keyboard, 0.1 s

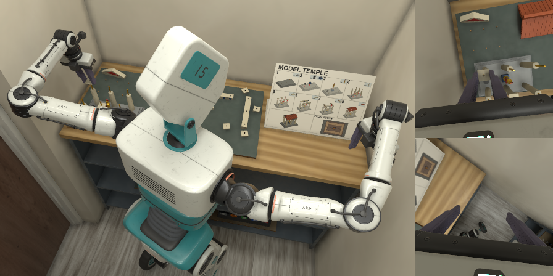R 548 911 606, 9 100 2, 26 0 -97, 128. L -505 982 1070, 4 98 20, 98 0 -19, 30. Base. Camera 2030, 1 79 61, 100 -2 0

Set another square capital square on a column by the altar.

L> f3 x11
